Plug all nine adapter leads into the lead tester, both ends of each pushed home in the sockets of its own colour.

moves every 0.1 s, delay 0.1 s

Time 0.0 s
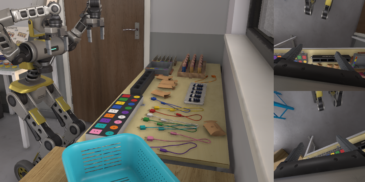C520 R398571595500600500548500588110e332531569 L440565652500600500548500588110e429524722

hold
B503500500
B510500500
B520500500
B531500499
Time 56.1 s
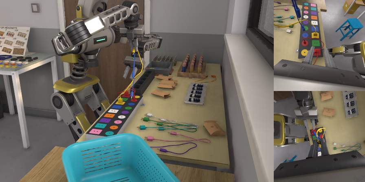C520 R498567584508595531596500473011e445535517 L489608604463569438415500552033e531573707

R513538546507500498500 L514480554503519498500
R509547533513500496500 L514480553502518499500
R503554511520500495500 L512482546502516499500
R498556492525500494500 L510485538502514499500
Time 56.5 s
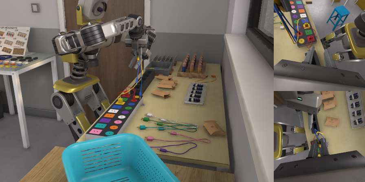C520 R503583603511591539596500474011e457541523 L495599627451573452431500572033e519563725

R495556480524500493500 L507490527501510499500
R494554479520500494500 L505494517501506499500
R495547484513500496500e467537489 L503497509
R498539488506500498500e481523496
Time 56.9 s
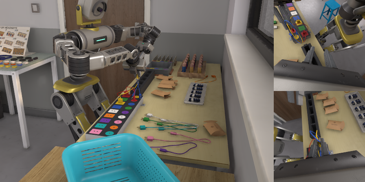C520 R502607598518572567597500474011e440568511 L498594639446574461442500581033e513560731

R499527493 L501500501500501500500
R499517496 L500500500
R499508498500500500500
hold
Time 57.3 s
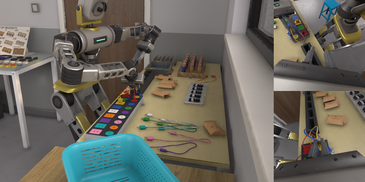C520 R501619595519568571597499474011e435575510 L498594640445574462443500582033e513560731

hold
hold
hold
hold
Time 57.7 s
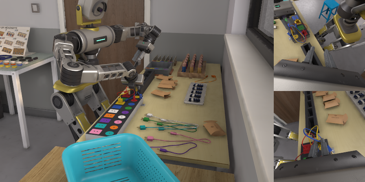C520 R501620594519568571597500474011e435575510 L498594640445574462443500582033e513560731

hold
hold
R501503501
R502507503
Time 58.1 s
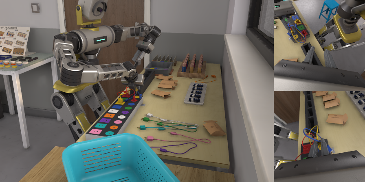C520 R501620594519568571597500474011e435575510 L498594640445574462443500582033e513560731

R502510503
R501511503
R500509503
R500507502
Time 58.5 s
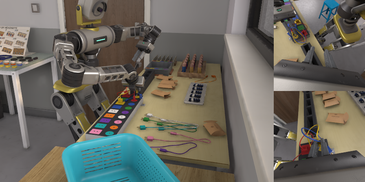C520 R502624595519568571597500474011e436577511 L498594640445574462443500582033e513560731

R501506501
R501506501
R500505500
R500507500
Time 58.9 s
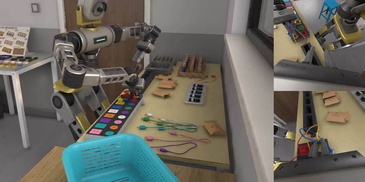C520 R502626596519568571597500474011e436579511 L498594640445574462443500582033e513560731

hold
hold
R499508499
R499510498
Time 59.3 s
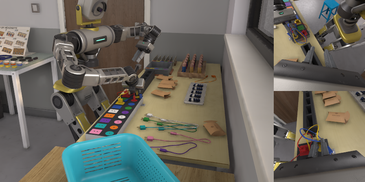C520 R502626596520567571597499474011e436579511 L498594640445575462443500582033e513560731

R499513498
R499516498
R499520498
R499523498
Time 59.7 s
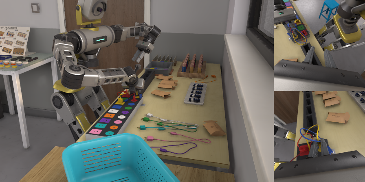C520 R502626596520566572597498474011e435579511 L498594640445575462443500582033e513560731

R499524498
hold
hold
hold
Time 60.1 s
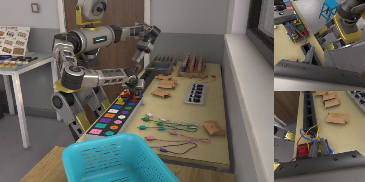C520 R502626597521565573597498474011e435580511 L498594640445575462443500582033e513560731

hold
hold
hold
hold
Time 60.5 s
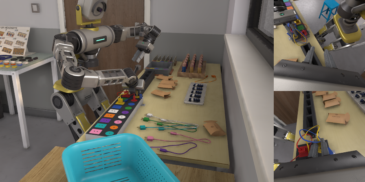C520 R502627597521565573597498474011e435581512 L498594641445575462443500582033e513560731

hold
hold
hold
R498510495
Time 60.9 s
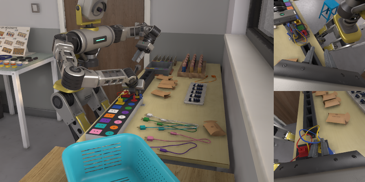C520 R502627597521565573597498474011e435581512 L498594640445575462443500582033e513560731

R498500495
R499497497
R500497499
R500500502
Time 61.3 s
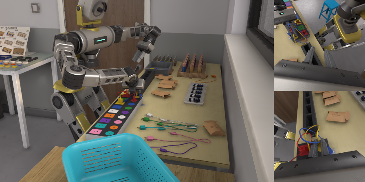C520 R502626596520568571597500474011e436579511 L498594640445574462443500582033e513560731

R500504501
R500505500
R500505500
R500505500
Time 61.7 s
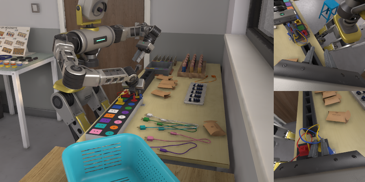C520 R502627597519568571597500474011e436579511 L498594640445574462443500582033e513560731

hold
hold
R500501500
R500498500
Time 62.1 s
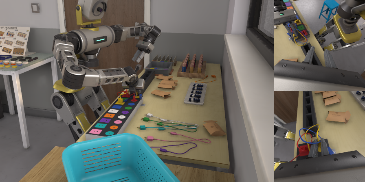C520 R502627597520568571597499474011e436579512 L498594640445574462443500582033e513560731

R500497498
R499498496
R499501497
R500503499
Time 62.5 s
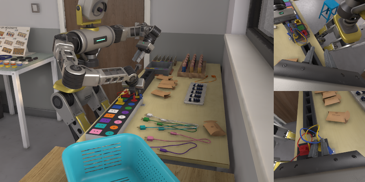C520 R502626596519568571597500474011e436579511 L498594640445574462443500582033e513560731

R501505500
R500506500
hold
hold
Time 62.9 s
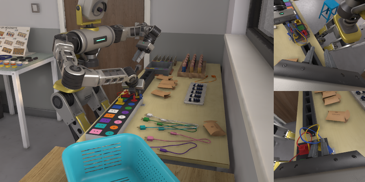C520 R502627595520568571597499474011e436579511 L498594640445575462443500582033e513560731

R500501500
R500497500
R501497501
R502498502
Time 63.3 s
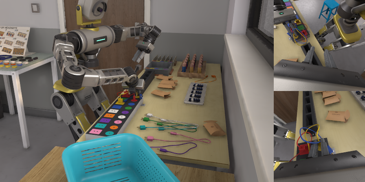C520 R502627595519568571597500474011e436579511 L498594640445574462443500582033e513560731

R502501502
R501503501
R500505500
R500506500
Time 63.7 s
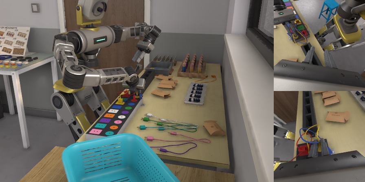C520 R502627596519568571597500474011e436579512 L498594640445574462443500582033e513560731

hold
hold
R500501500
R500497500
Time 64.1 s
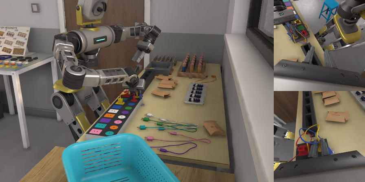C520 R502627596520568571597499474011e436580512 L498594640445574462443500582033e513560731

R498497500
R496498501
R497501501
R499503500e501498500
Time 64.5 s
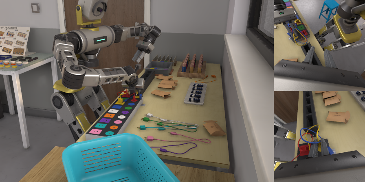C520 R501626596519568571597500474011e436579511 L498594640445574462443500582033e513560731

R500505500
R500505500
R499505500
hold
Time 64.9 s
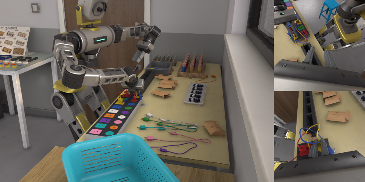C520 R501627596520568571597499474011e436579511 L498594640445575462443500582033e513560731

hold
R501501499
R501498499
hold
R500500500
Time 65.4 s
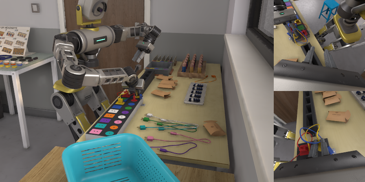C520 R502627596519568571597500474011e436579511 L498594640445574462443500582033e513560731

hold
hold
hold
R500492500 L501502497500498501527
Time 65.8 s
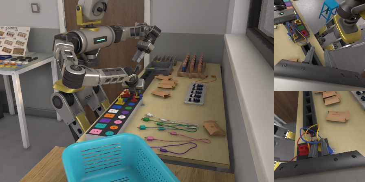C520 R502627596519568571597500474011e436579511 L498594640445574462443500582033e513560731

R500482500 L502503494500497501500
R500472498499500500500 L503504490499496501500
R500465496498500501500 L503504488499494501500
R500461493496500502500 L503505486499493501500
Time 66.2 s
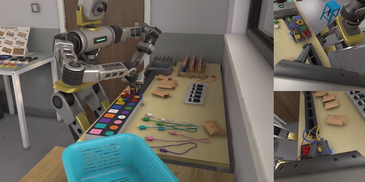C520 R502618595519569570597499474011e436575510 L499595637446573459439500579060e514561730

R500460489494500502500 L504505485499493501500
R500461485492500502500 L504505485499493501500
R500463482490500503500e501468497 L504505485499493501500
R500464480489500503500 L504505485498493501500
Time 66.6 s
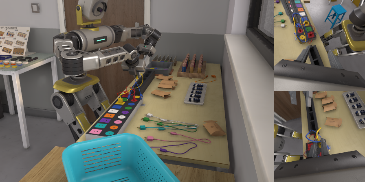C520 R501601590517576563596500474011e437565509 L501597631450572452431500573060e516562728

R500464480489500503500 L504505485498493501500
R500464480489500503500 L504505485499493501500
R500464480489500503500 L504505485499493501500
R500464480489500503500 L504505486498492501500
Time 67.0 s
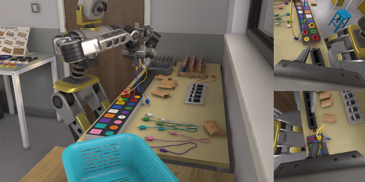C520 R501585581514586550596500474011e438552509 L502600624454570446424500565060e519564726

R500464480489500503500 L504505486498492501500
R500464481489500503500 L504505485498493501500
R500465481490500503500 L504505485499493501500
R500469483491500503500e503476509 L504505485499493501500
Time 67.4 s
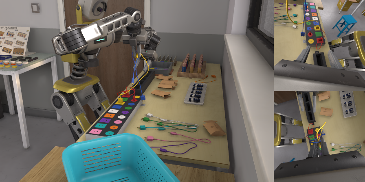C520 R501570573510593535596500473011e440541512 L504602618459568439417500557060e521565724

R500475486492500502500e502479509 L504505485498493501500e506501493
R500482490494500501500 L504505485498493500500
R500489494497500501500 L505505486499493500500
R500495497 L504505485499493501500
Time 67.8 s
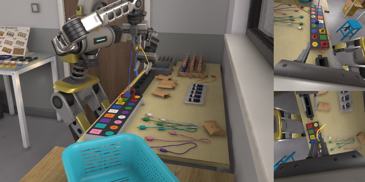C520 R501560567507596526596500473011e441533515 L506604611465566434412500548060e523567720

R501499499499500500500 L504506485498493501500
R500500500 L504505485498493501500
L504505486498493500500
R500500500 L504505485498493500500
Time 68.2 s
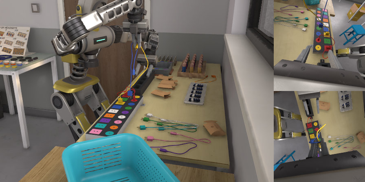C520 R501559567507597524596500474011e441532516 L508606605471564429408500538060e526569717

L503505486498493501500
L503504487499494501500
L503504490499495500500
L502503493499496500500
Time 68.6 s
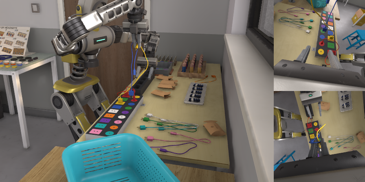C520 R501559567507597525596500473011e441532516 L509608599477562425404500530060e528571713

L501502496
L501500498500499500500
L501500499
hold
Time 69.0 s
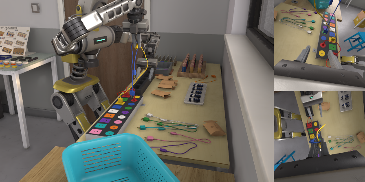C520 R501559567507597525596500473011e441532516 L509609597479562424404500526060e529572711

hold
hold
hold
hold
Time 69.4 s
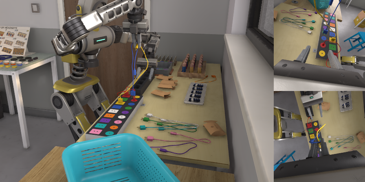C520 R501559567507597525596500473011e441532516 L509609597479562424404500526060e529572711

hold
hold
hold
hold
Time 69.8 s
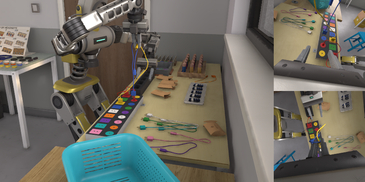C520 R501559567507597525596500473011e441532516 L509609597479562424404500526060e529572711

hold
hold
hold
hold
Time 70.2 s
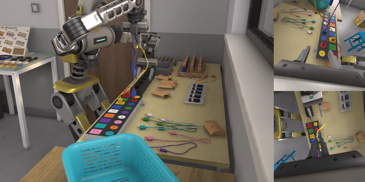C520 R501559567507597525596500473011e441532516 L509609597479562424404500526060e529572711

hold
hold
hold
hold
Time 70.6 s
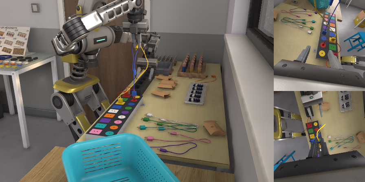C520 R501559567507597525596500473011e441532516 L509609597479562424404500526060e529572711

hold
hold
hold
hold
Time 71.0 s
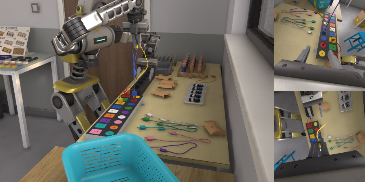C520 R501559567507597525596500473011e441532516 L509609597479562424404500526060e529572711

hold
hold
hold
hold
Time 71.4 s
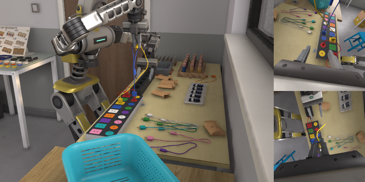C520 R501559567507597525596500473011e441532516 L509609597479562424404500526060e529572711

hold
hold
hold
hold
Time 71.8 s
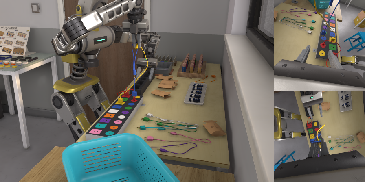C520 R501559567507597525596500473011e441532516 L509609597479562424404500526060e529572711

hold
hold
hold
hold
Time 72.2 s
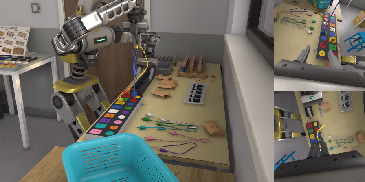C520 R501559567507597525596500473011e441532516 L509609597479562424404500526060e529572711

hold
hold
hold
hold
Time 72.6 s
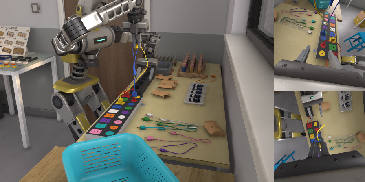C520 R501559567507597525596500473011e441532516 L509609597479562424404500526060e529572711

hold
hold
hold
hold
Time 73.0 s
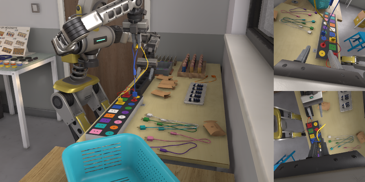C520 R501559567507597525596500473011e441532516 L509609597479562424404500526060e529572711

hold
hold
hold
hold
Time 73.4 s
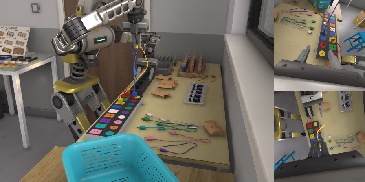C520 R501559567507597525596500473011e441532516 L509609597479562424404500526060e529572711

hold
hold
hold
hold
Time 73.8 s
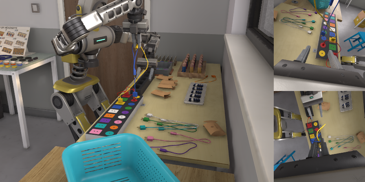C520 R501559567507597525596500473011e441532516 L509609597479562424404500526060e529572711

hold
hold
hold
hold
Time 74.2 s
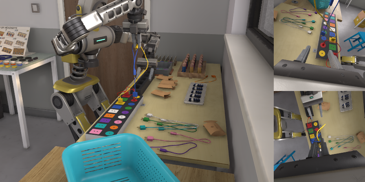C520 R501559567507597525596500473011e441532516 L509609597479562424404500526060e529572711

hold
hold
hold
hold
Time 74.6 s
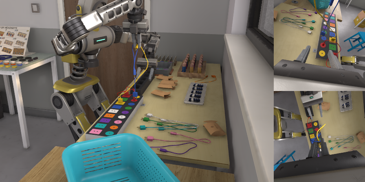C520 R501559567507597525596500473011e441532516 L509609597479562424404500526060e529572711

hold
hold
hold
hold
